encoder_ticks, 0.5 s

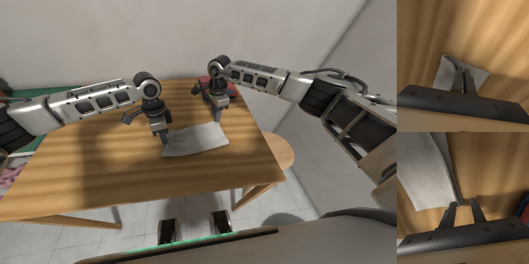R joints 74 25 -82 72 -101 90 -55, 513 -142 29, -8 -2 -100, 98 19 -8, 34. L joints 74 27 -86 93 83 -90 -13, 418 78 35, -14 -2 -99, 97 19 -14, 4. Torso joints 340. Base. Head -8 52. Camera 114 -10 446, 61 -9 -79, -14 -99 0
2891,2337,1112,2868,895,3076,1422,34,2888,2351,1071,3110,2994,1025,1902,4,340,0,0,2048,1957,2639

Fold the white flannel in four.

2893,2325,1115,2843,869,3031,1409,34,2888,2351,1071,3109,2995,1025,1901,4,340,0,0,2048,1957,2639
